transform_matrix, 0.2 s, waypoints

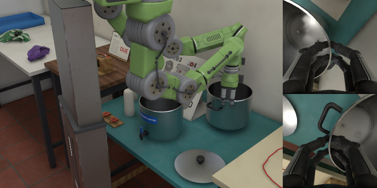R 501 -80 168, 1 0 -100, 67 74 0, 0, tips 19 -5 145, 18 6 146, -18 6 146, -18 -5 146. L 632 63 168, 0 0 -100, 67 74 0, 0, tips 19 5 145, 18 -6 146, -18 -6 146, -18 5 146. Base. Camera -320 -1063 886, 35 81 -47, 91 -41 -3
right matrix: -0.738 0.674 0.005 0.501 0.674 0.738 -0.001 -0.080 -0.005 0.003 -1.000 0.168; gripper: 0.000; thumb: 0.019 -0.005 0.145; index: 0.018 0.006 0.146; middle: -0.018 0.006 0.146; ring: -0.018 -0.005 0.146
left matrix: -0.738 0.674 0.000 0.632 0.674 0.738 -0.001 0.063 -0.001 -0.001 -1.000 0.168; gripper: 0.000; thumb: 0.019 0.005 0.145; index: 0.018 -0.006 0.146; middle: -0.018 -0.006 0.146; ring: -0.018 0.005 0.146
base: 0.000 0.000 0.000

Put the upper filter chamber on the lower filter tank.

right matrix: -0.875 0.483 0.003 0.521 0.483 0.875 0.001 -0.111 -0.002 0.003 -1.000 0.208; thumb: 0.018 0.026 0.122; index: 0.018 -0.038 0.109; middle: -0.018 -0.036 0.110; ring: -0.018 0.037 0.110
left matrix: -0.876 0.483 0.001 0.621 0.483 0.876 -0.001 0.062 -0.001 0.000 -1.000 0.208; thumb: 0.018 -0.027 0.123; index: 0.018 0.037 0.110; middle: -0.018 0.037 0.110; ring: -0.018 -0.040 0.108
